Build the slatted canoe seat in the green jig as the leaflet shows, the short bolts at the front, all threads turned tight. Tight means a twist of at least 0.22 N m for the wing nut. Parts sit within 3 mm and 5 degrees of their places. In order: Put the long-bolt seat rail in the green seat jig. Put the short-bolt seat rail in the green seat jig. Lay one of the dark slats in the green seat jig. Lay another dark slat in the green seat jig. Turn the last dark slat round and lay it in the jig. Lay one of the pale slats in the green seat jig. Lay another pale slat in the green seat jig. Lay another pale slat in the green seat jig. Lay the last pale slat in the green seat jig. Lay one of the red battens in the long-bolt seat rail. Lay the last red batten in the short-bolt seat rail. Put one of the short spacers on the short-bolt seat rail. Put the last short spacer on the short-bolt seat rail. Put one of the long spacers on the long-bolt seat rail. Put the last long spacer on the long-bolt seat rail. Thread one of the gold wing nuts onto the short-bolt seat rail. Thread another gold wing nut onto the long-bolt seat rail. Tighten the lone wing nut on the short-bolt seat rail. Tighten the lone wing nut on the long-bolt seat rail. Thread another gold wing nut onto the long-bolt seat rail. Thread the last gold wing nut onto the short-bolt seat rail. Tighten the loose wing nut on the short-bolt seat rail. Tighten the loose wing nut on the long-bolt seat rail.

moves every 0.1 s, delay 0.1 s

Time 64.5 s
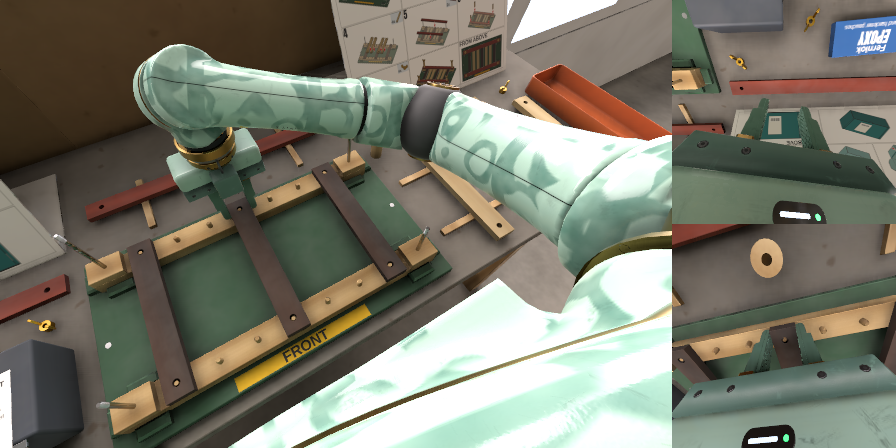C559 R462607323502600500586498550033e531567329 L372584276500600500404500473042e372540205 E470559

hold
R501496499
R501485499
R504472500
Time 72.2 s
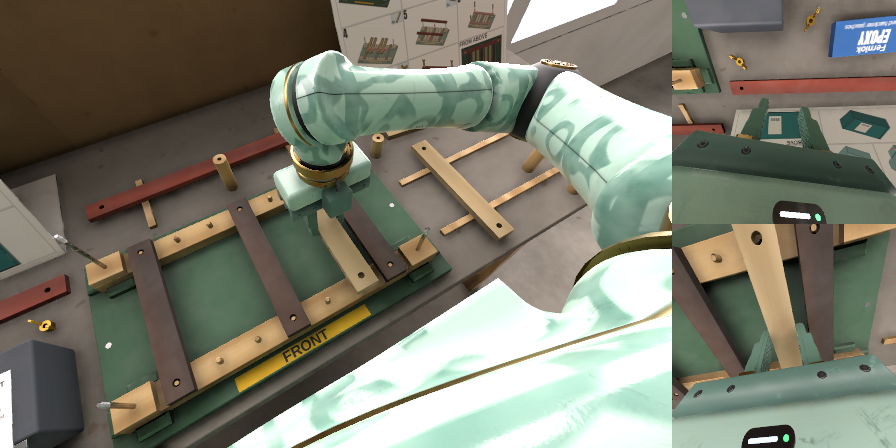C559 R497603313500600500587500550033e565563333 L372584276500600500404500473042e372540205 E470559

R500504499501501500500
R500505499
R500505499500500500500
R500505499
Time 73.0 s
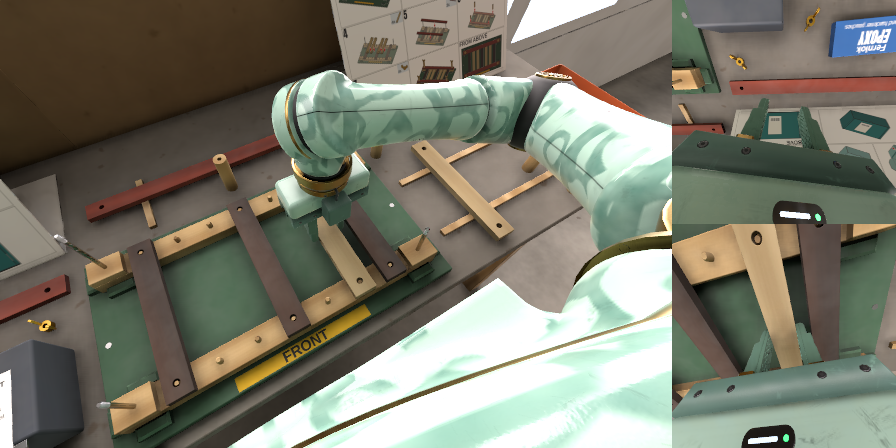C559 R497608312501600500587499549033e565566332 L372584276500600500404500473042e372540205 E470559

hold
R501501499500500500510
R501501499500500500509
R500500500
R500498500
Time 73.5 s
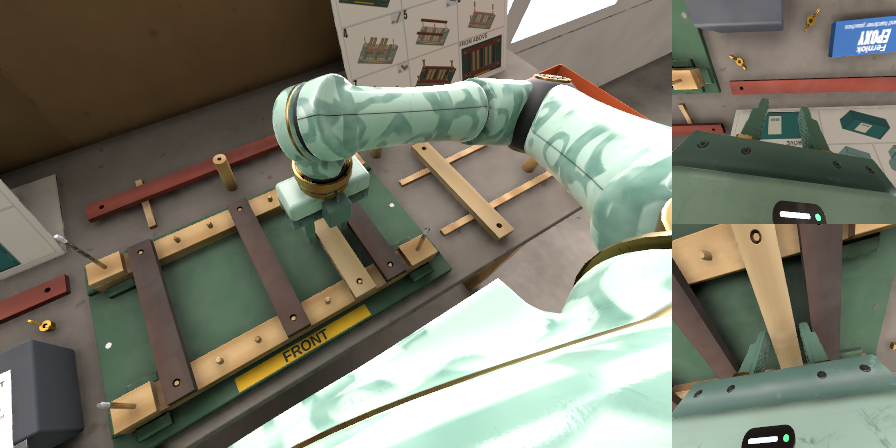C559 R497608312501600500587499549042e565567332 L372584276500600500404500473042e372541205 E470559

R500495500
R501483500
R505469502
R518457509
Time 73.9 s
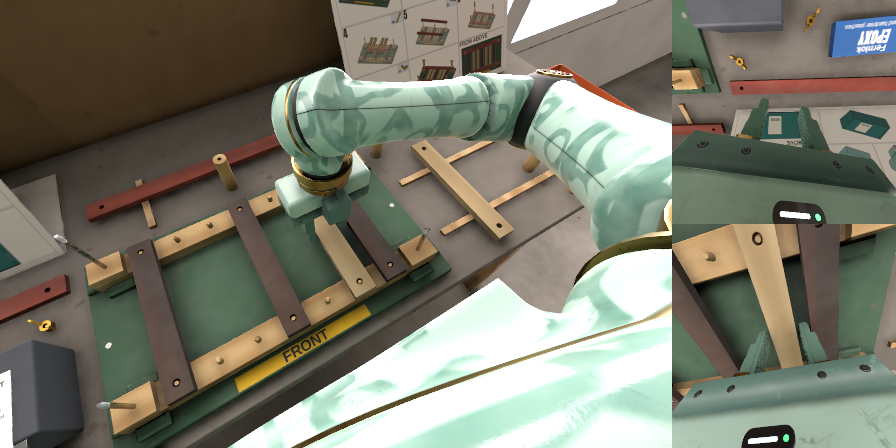C559 R497605312501600500587499549042e565565333 L372584276500600500404500473042e372540205 E470559

R534452516
R548459523500501500500e552468494
R557471527e563478483
R561481530e567483473
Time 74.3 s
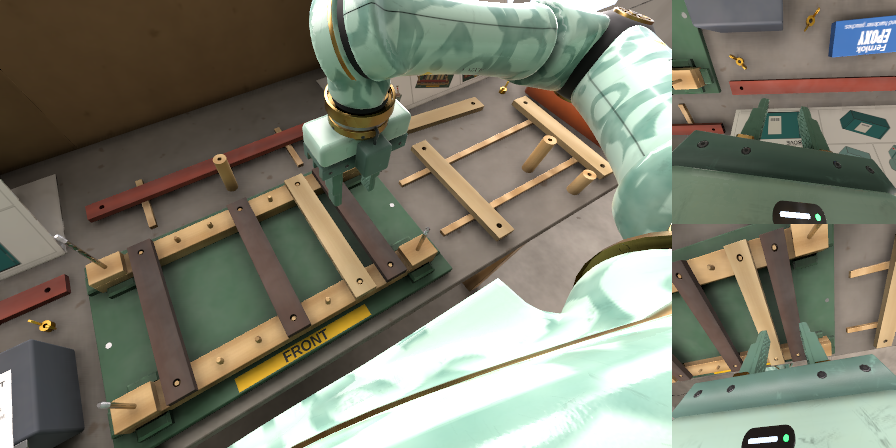C559 R510587319500600501587500549042e578550335 L372584276500600500404500473042e372541205 E470559

R563487531500501499500
R565493531
R566498532500501499500
R565502532
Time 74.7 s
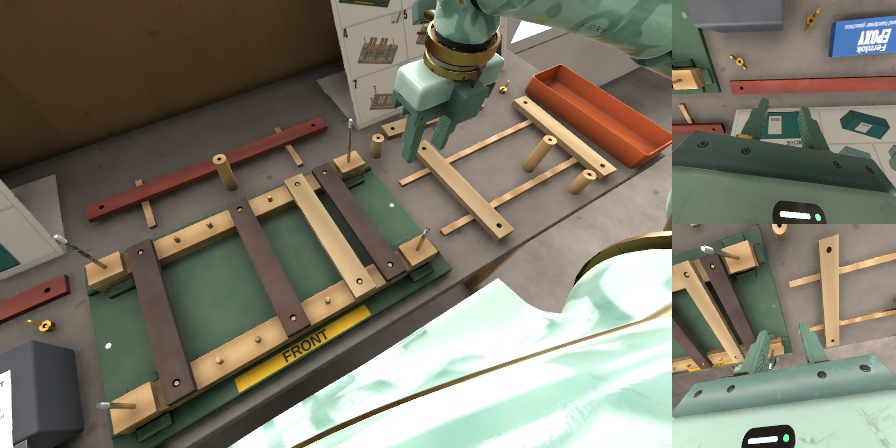C559 R535581331499600500588500548042e605542321 L372584276500600500404500473042e372541205 E470559

R564506532500501499500
R563510532
R563512532
R563515531500501500500
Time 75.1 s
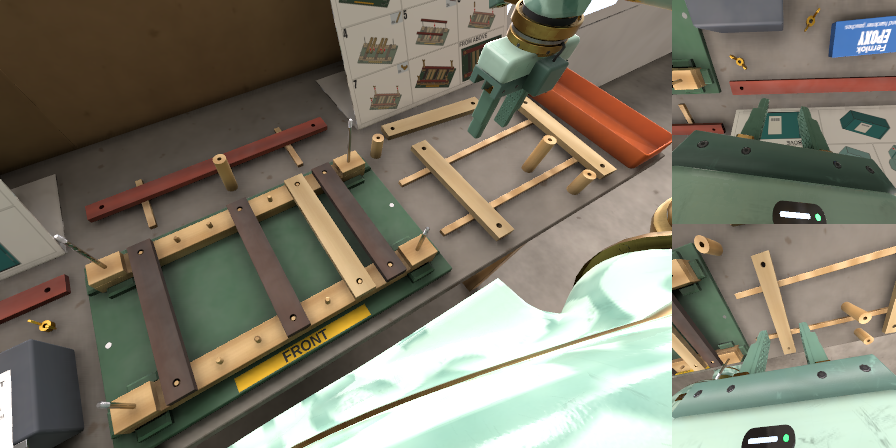C559 R562583345500600500589500546042e621530303 L372584276500600500404500473042e372541205 E470559

R562518531e508493484
R561520530e503500494
R560522530501501499500e501504499
R559524530
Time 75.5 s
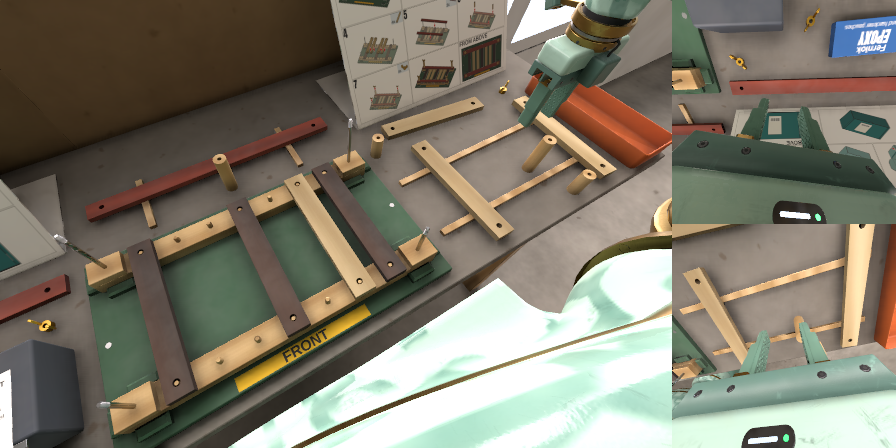C559 R588590358499600499589501545042e624526296 L372584276500600500404500473042e372541205 E470559

R556524529
R545520523500500500500
R532514516
R516508508
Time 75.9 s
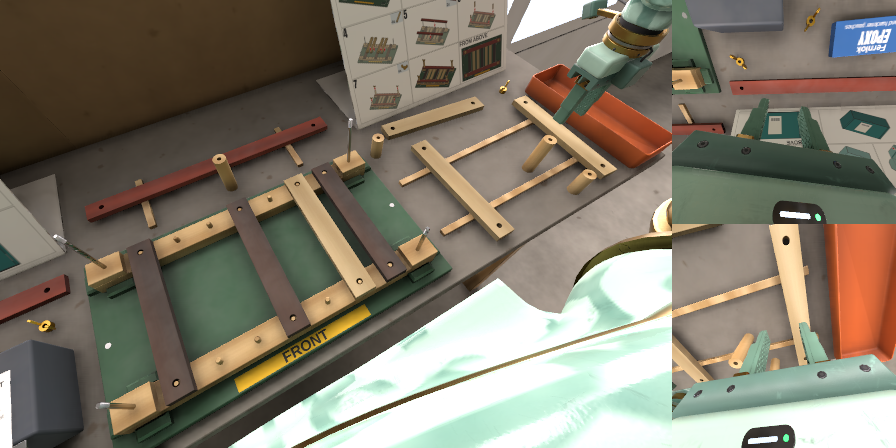C559 R611599369499600499590501544042e623530300 L372584276500600500404500473042e372540205 E470559

R504503503
hold
R499500500
hold
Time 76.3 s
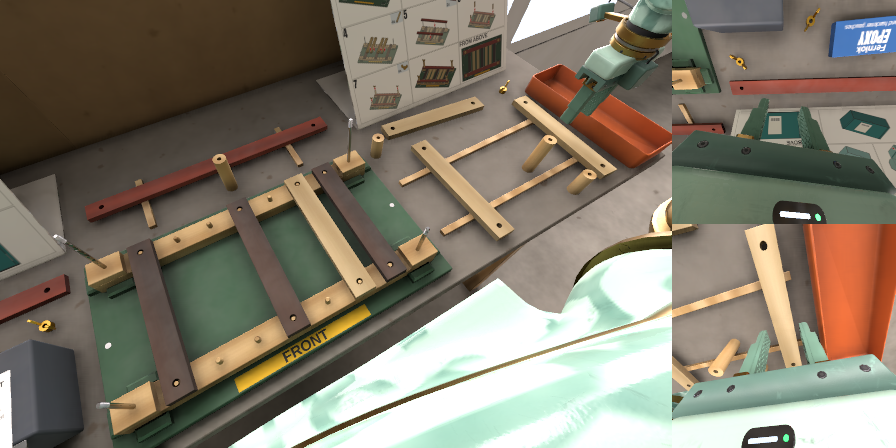C559 R616601372500600500590500544042e622531302 L372584276500600500404500473042e372540205 E470559

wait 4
R499500500
hold
hold
hold
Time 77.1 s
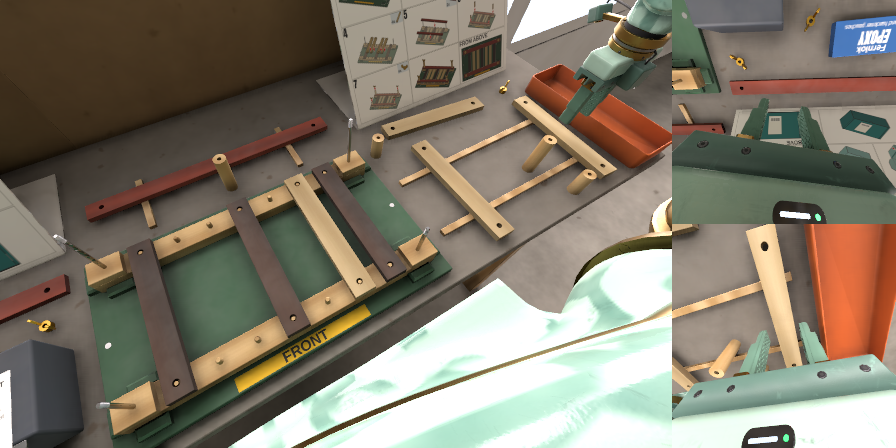C559 R615602372500600500590500544042e622531302 L372584276500600500404500473042e372540205 E470559

R499512500500501500500
R499525500
R499530499
R500525499
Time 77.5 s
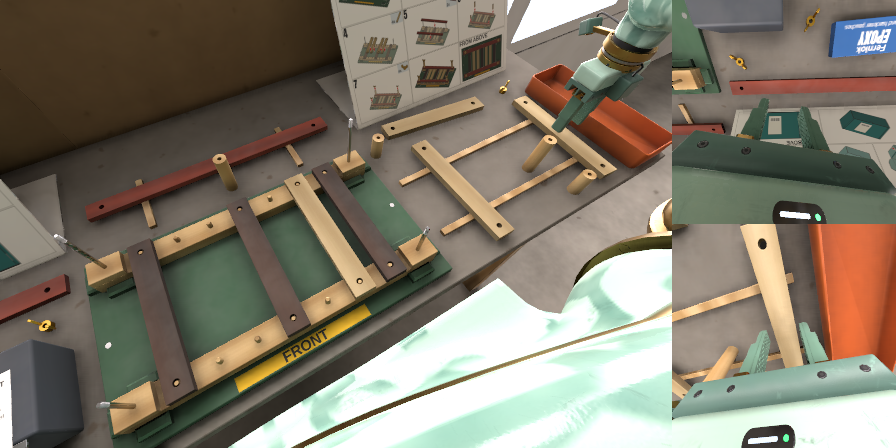C559 R615608372500600499590500544042e621533303 L372584276500600500404500473042e372540205 E470559

R500514499501500500500
R500505499
hold
R500499500
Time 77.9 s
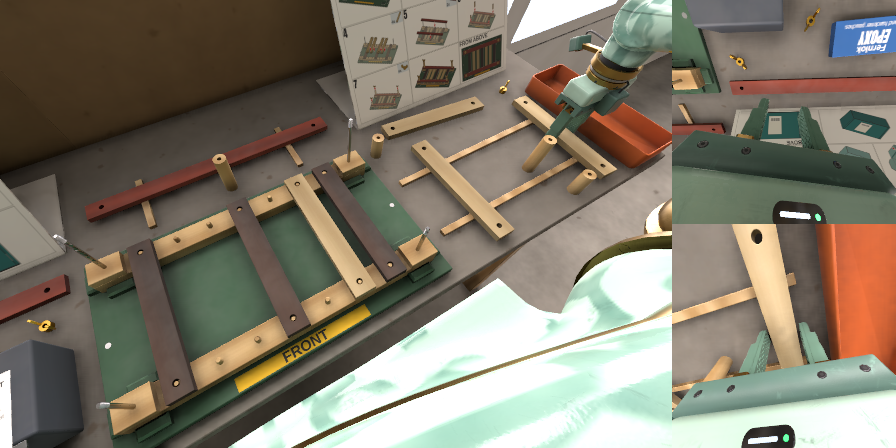C559 R615614372500600500590500544042e620534304 L372584276500600500404500473042e372540205 E470559

R500499500500500500460
R500500500500500500460
R500500500500500500467
hold
hold
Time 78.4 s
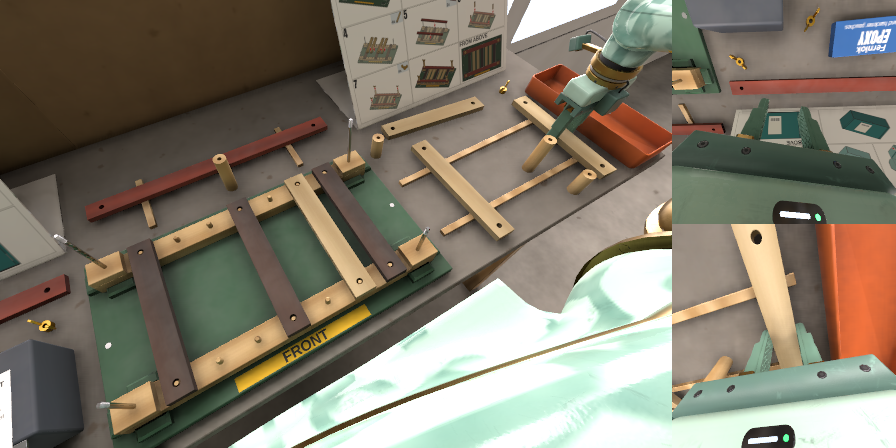C559 R615614372500600500590500544033e620534304 L372584276500600500404500473042e372540205 E470559

hold
R497485498
R491470495
R476461487
R461460479500499500500
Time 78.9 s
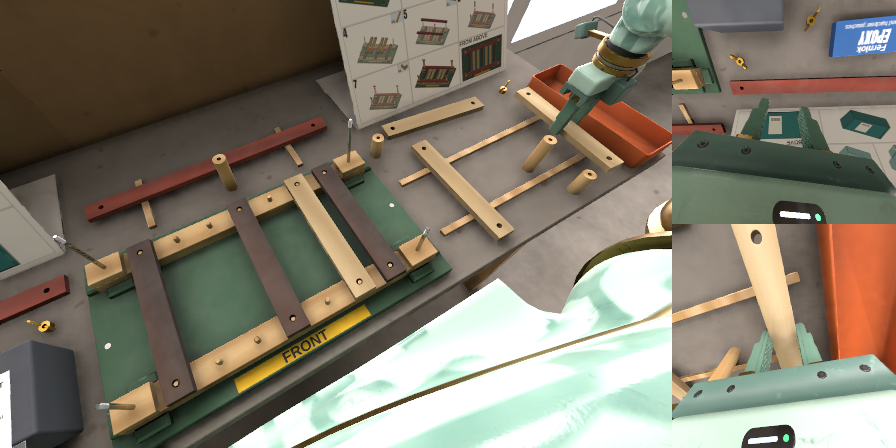C559 R612606370500600500590500544033e621532302 L372584276500600500404500473042e372540205 E470559

R451463474
R447468472
R444473471499499501500e502498496
R443475470
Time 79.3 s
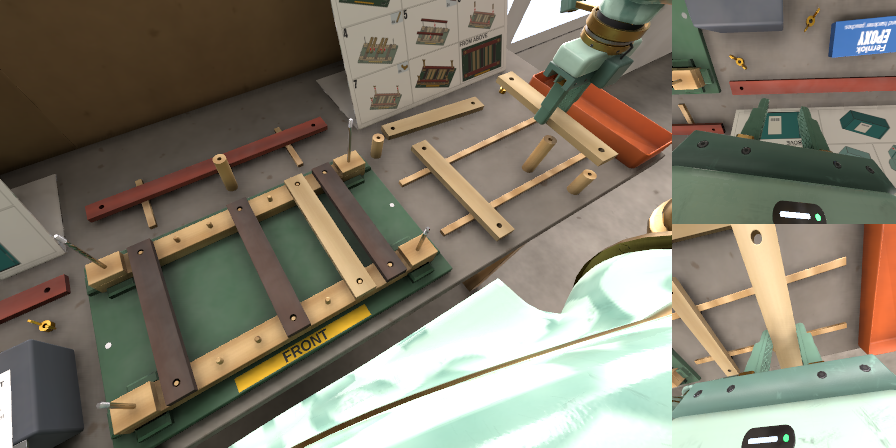C559 R592591360501600501590499544033e624525296 L372584276500600500404500473042e372540205 E470559

R442477470499499501500
R442479469499499500500
R441482469
R441484469499499501500
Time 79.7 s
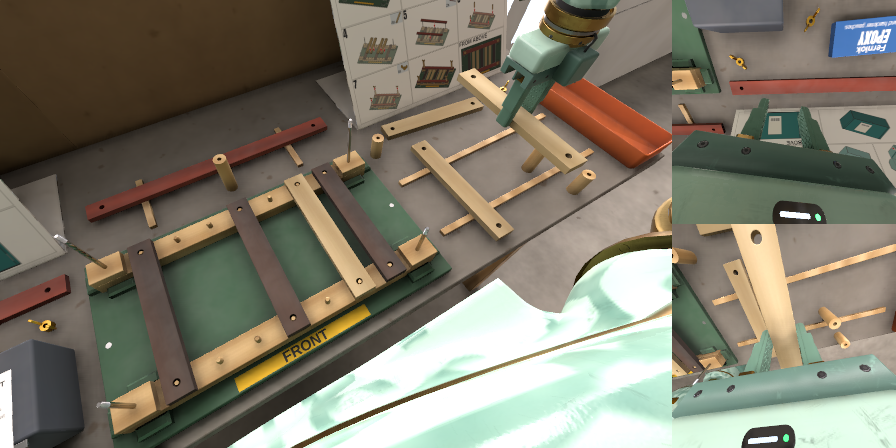C559 R567582348501600501589499546033e623527299 L372584276500600500404500473042e372541205 E470559

R440487469499499501500
R439490469
R438494469
R439496469500499500500
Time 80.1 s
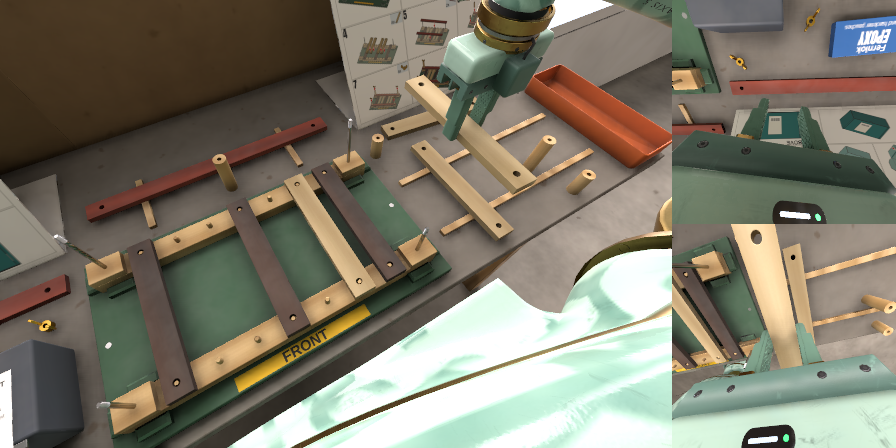C559 R542578335500600500589500547033e612539314 L372584276500600500404500473042e372541205 E470559

R439499469
R439502468499499501500
R439505468499499501500
R440508469
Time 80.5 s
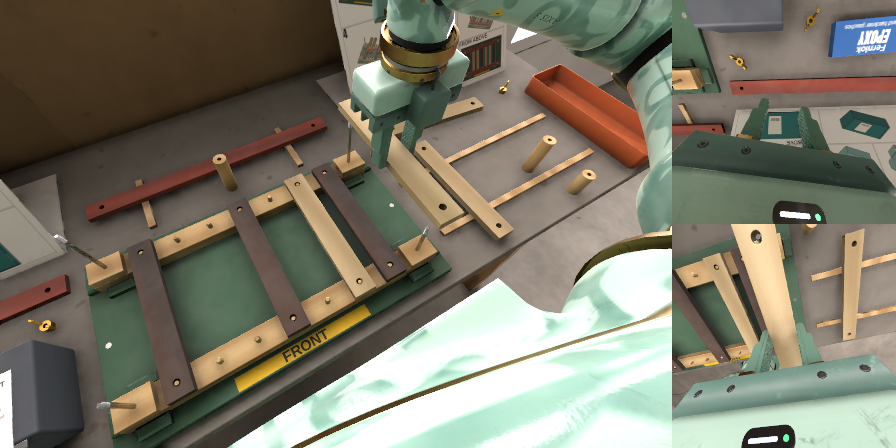C559 R517578322501600500588499548033e588545332 L372584276500600500404500473042e372541205 E470559

R442515470
R444523471499499501500
R454535475
R465545481
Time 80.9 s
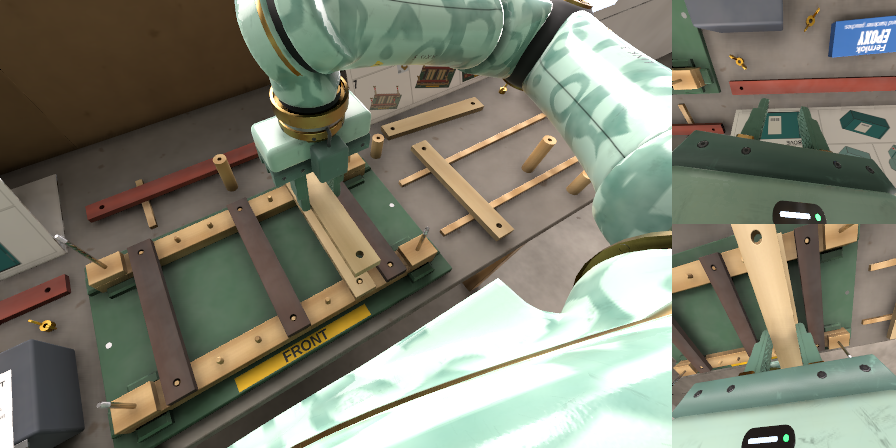C559 R493586310501600500587499550033e559548338 L372584276500600500404500473042e372541205 E470559

R481544489e485545486
R493535496
R500523500
R501512500
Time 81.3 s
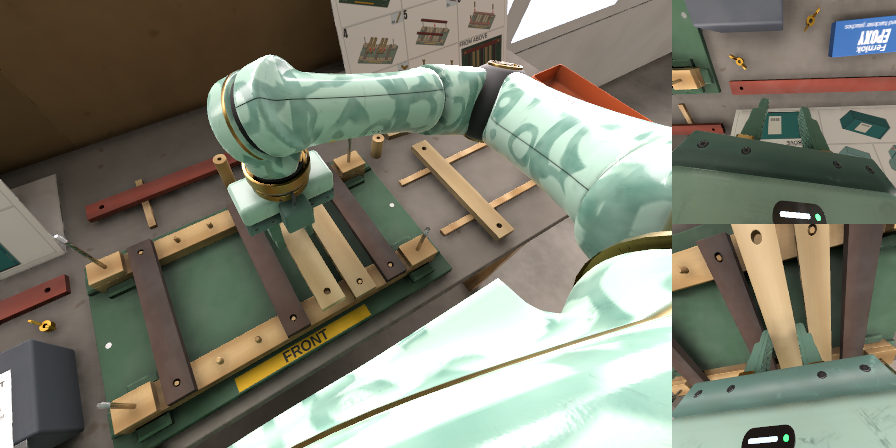C559 R486602306501600500587499550033e549564334 L372584276500600500404500473042e372541205 E470559

R501505500
hold
hold
R500499500
hold
